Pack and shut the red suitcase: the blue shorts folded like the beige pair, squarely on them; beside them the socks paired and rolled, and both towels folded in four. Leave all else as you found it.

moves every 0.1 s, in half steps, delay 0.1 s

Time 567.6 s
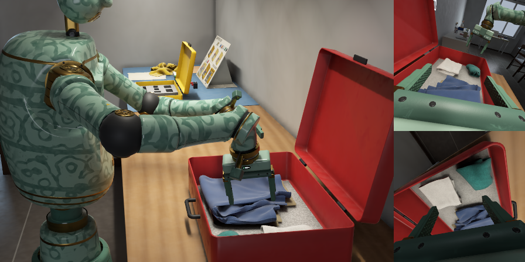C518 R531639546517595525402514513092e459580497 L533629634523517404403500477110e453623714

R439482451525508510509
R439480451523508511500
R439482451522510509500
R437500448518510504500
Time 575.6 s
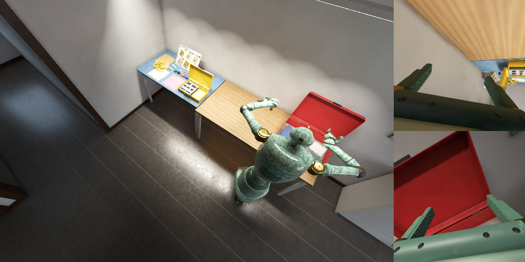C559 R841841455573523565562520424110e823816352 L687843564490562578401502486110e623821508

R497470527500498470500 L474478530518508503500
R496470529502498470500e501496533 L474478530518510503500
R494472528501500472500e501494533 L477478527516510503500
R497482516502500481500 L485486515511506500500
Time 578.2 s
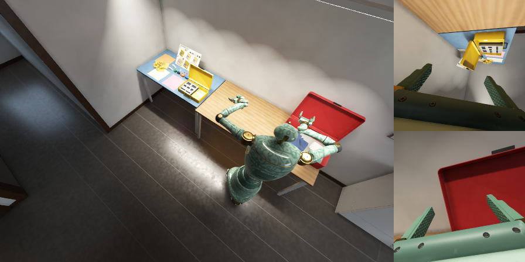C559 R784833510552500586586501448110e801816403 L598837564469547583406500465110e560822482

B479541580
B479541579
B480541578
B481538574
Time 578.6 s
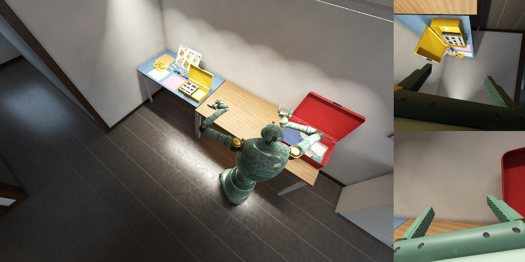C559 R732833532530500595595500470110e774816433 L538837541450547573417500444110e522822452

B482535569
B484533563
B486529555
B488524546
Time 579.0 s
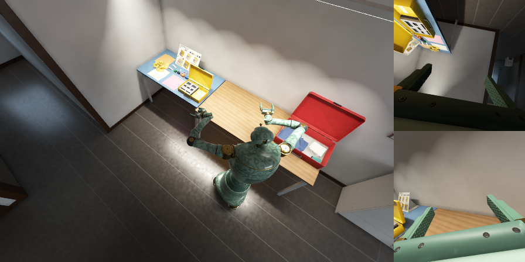C559 R685833541511499599599500489110e745816453 L494837511437547562430500428110e494822419

B491519536
B494514526
B497508515
hold
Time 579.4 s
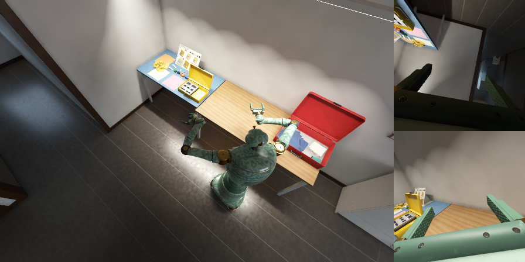C559 R662833542501499600600500499110e728816461 L474837493431547555437500422110e482822399

B500501502
B502500503
B503500505
B505500506
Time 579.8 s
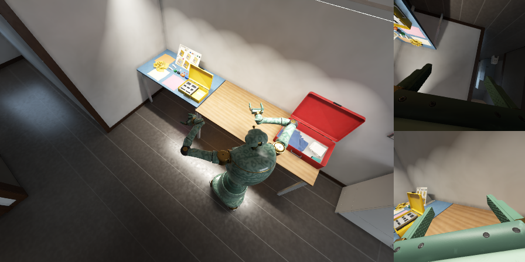C559 R660833542499499600600501501110e726816462 L473837492430547554438500421110e481822397

B506501508
B507501510
B508501512
B509501514
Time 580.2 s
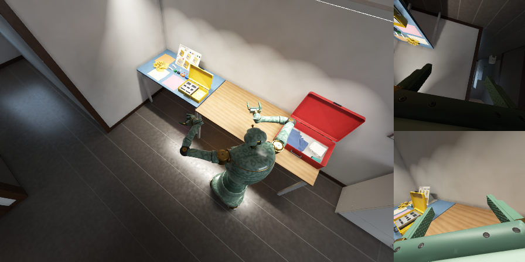C559 R654833546497499600600500503110e723816467 L469837490429547553441500420110e480822396

B510501516
B511501517
B512502519
B514502521
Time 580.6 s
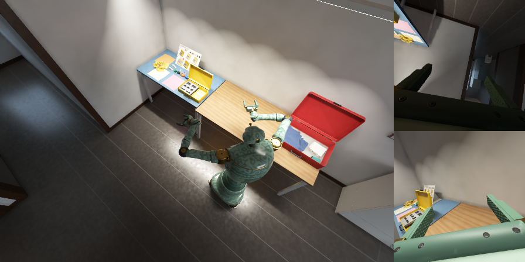C559 R645833552492499600600501508110e717816476 L462837487427547549445500417110e478822394

B515502523
B515502524
B516503526
B518503528
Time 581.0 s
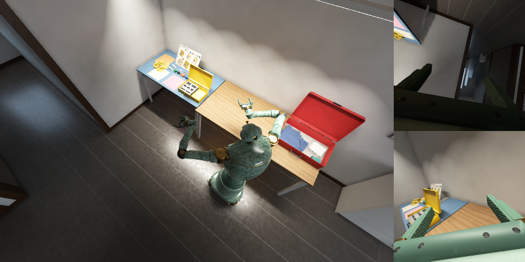C559 R630833559485500599599500515110e708816488 L453837482423547544450500413110e475822390

B519503529
B519503530
B520503532
B521503533
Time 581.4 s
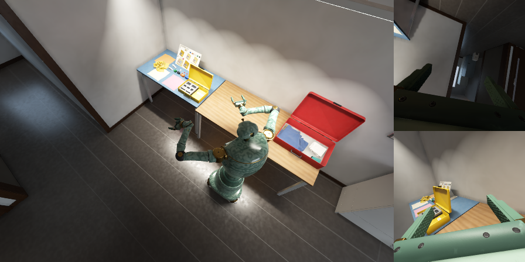C559 R611833567476500597597500524110e695816503 L441837474420547537458500409110e472822385

B522503534
B523504535
B524504537
B525504538
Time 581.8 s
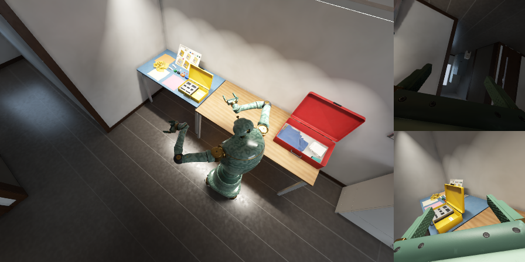C559 R588833574466500594594501534110e679816519 L428837464416547528468500405110e468822379

B525504539
B525504540
B526504541
B527505542
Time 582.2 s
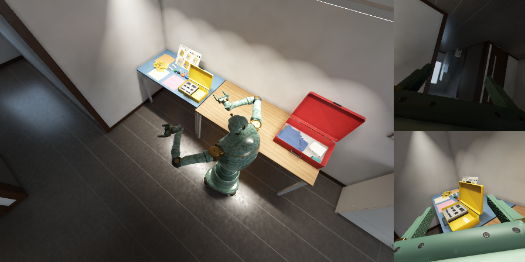C559 R560833579455500589589501545110e658816535 L415837451414547518480500402110e465822371

B527505543
B528505544
B528504544
B529504545
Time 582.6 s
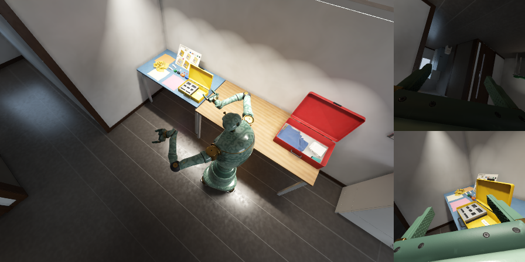C559 R530833581444499583583500556110e633816550 L403837435412547507493500400110e463822362

B529505545
B530505546
B530505546
B530505547
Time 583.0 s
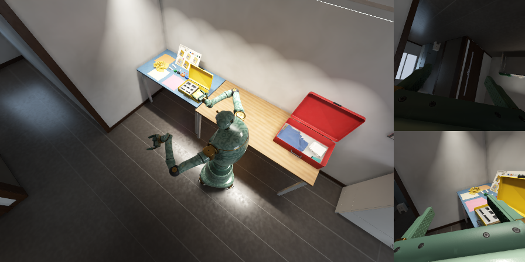C559 R498833579433499574574500567110e604816562 L392837417412547494506500400110e461822353

B530505547
B530505547
B530506547
B531506548
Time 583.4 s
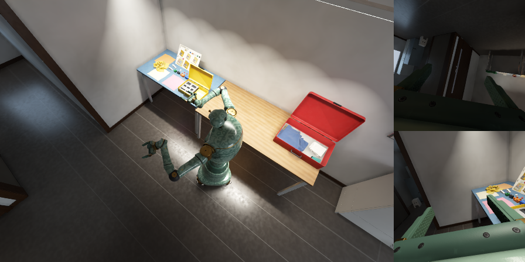C559 R466833572423500564564501577110e573816570 L384837397413547482520500402110e461822343

B531505548
B530505547
B530505547
B530505547
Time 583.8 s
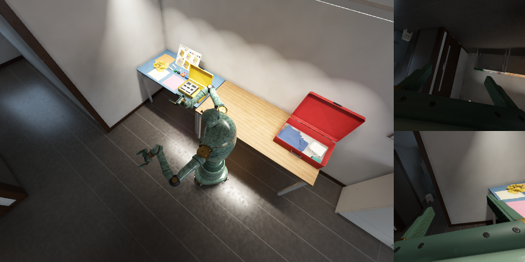C559 R434833560415500553553501585110e541816574 L378837375417547470534500406110e463822333

B530505547
B530505547
B530505546
B529505545
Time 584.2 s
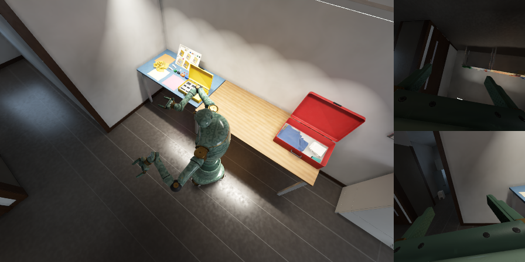C559 R405833544408500540540500592110e509816573 L376837353422547459547500412110e466822323

B529505545
B528505545
B528505544
B528504543
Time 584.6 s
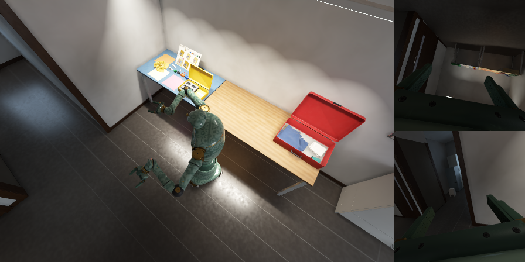C559 R380833526404500527527500596110e479816568 L377837332428547448558500419110e470822315

B527504542
B526504541
B525504540
B525504539
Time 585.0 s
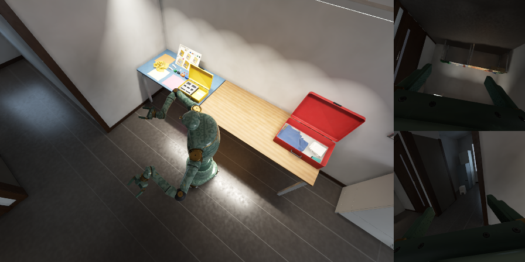C559 R359833506401500515515500599110e452816560 L380837313435547440568500427110e474822307

B525504538
B524504537
B523504535
B522504534
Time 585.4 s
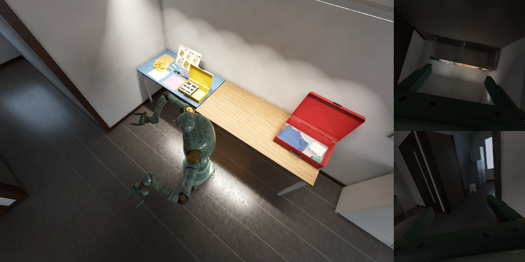C559 R342833485400500504504500600110e428816549 L385837296443547433576500435110e479822301

R502498501 B521503533
B520503532
B520503531
B519503529
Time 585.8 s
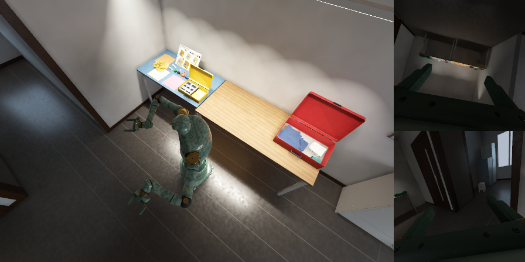C559 R330833466400499494494501600110e408816538 L391837282449547428582500443110e484822296

B517503527
B516503526
B515502524
B515502522
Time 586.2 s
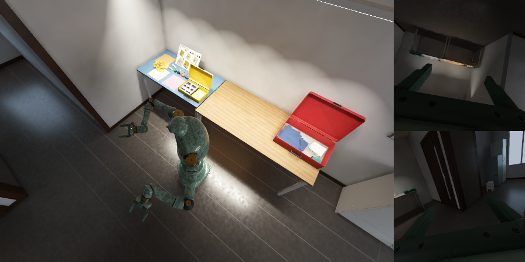C559 R321833449401499486486500599110e393816527 L397837271455547424586500450110e489822292

B514502521
B512502519
B511502517
B510501516
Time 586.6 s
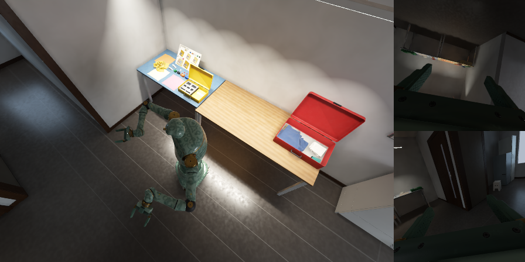C559 R315833436402500480480500598110e382816517 L401837263460547421589500455110e493822290

B509501514
B508501512
B507501510
B505501509
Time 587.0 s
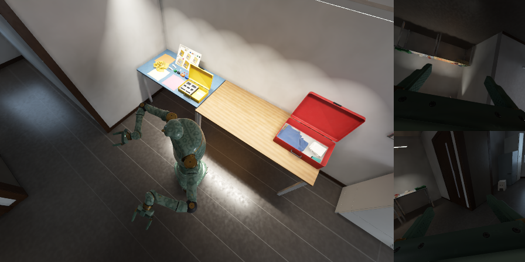C559 R312833427403500476476500597110e375816511 L405837258463547420591500459110e495822288

B504501507
B503500505
B502500503
hold
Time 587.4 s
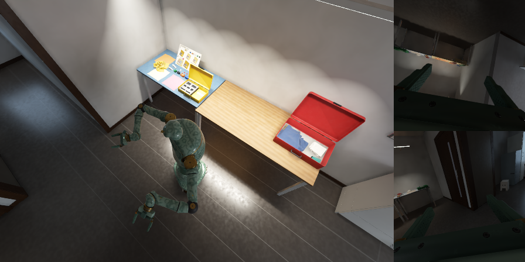C559 R310833423403500474474500597110e371816507 L407837255465547419592500460110e496822287

hold
hold
hold
B501499499
B502499497
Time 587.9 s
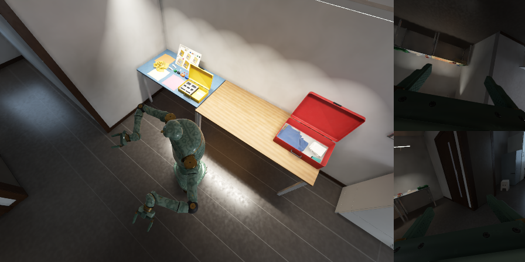C559 R310833423403499474474500597110e371816507 L407837255465547419592500461110e497822287

B503498495
B505497494
B506497493
B506496491
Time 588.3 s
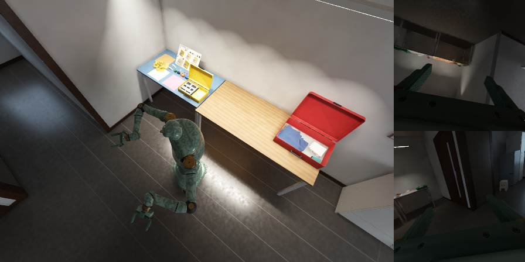C559 R309833425403499475475500597110e370816509 L403837256464547419591500459110e493822287

B507495489
B509495488
B510494487
B511493485
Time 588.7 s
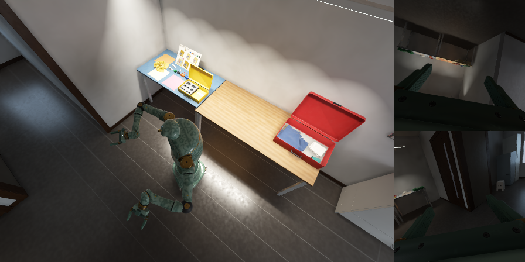C559 R305833431402499478478501598110e369816513 L395837259462547420590500457110e485822288

B512493484
B513492483
B514491481
B515491479
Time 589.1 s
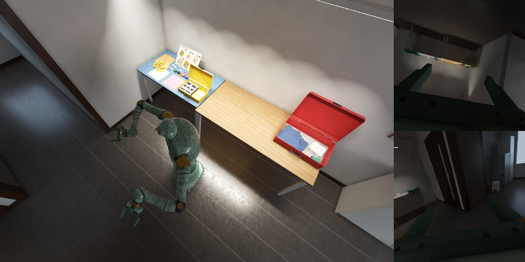C559 R300833440401499483483500599110e367816519 L381837264458547422588500452110e473822288

B516490478
B517489477
B518489476
B519489475
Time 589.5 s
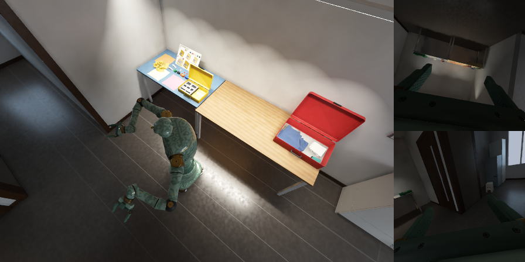C559 R293833453401499489489500599110e366816527 L362837272453547425585500447110e456822290

B519488474
B520487472
B521487471
B522486470
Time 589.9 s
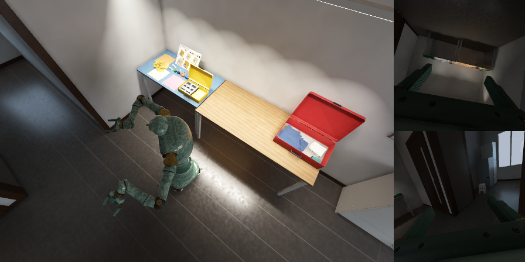C559 R286833469400499497497500600110e364816537 L341837284447547429580500440110e435822294

B523486469
B524485468
B524485467
B524484466
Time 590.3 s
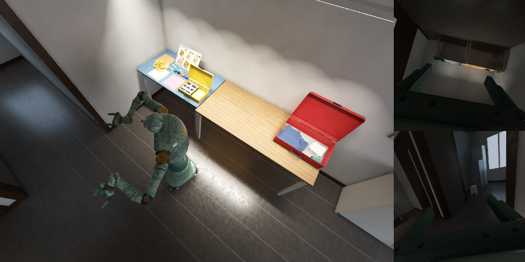C559 R279833489400499507507500600110e363816549 L316837299441547435574500433110e411822301

B525484466
B526484465
B526483464
B527483463
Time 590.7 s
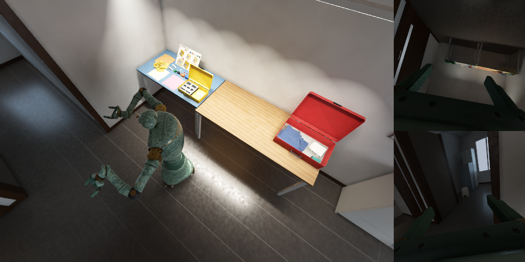C559 R274833512401499517517500599110e364816563 L291837319434547441567500426110e386822311

B528483462
B528482462
B528482462
B528482461
